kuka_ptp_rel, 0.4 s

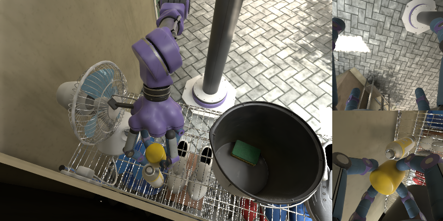R joints 71 8 42 31 -101 -99, 903 -389 256, 48 -11 -87, -46 81 -36, 54, tips 0 -38 176, 36 -1 176, 0 35 176, -35 0 176. L joints 24 139 127 -69 103 -99, 329 364 441, 0 0 -100, 0 -100 0, 195, tips 0 110 179, 110 0 179, 0 -110 179, -110 0 179. Camera 1050 -326 759, -49 -6 -87, 2 100 -8

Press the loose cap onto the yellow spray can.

R: PTP_REL {A1 8.76, A2 1.41, A3 -18.46, A4 -4.50, A5 13.38, A6 -8.99}
R: GRIP(39.1)
L: PTP_REL {A1 0.05, A2 -0.22, A3 0.00, A4 -0.22, A5 0.16, A6 0.03}
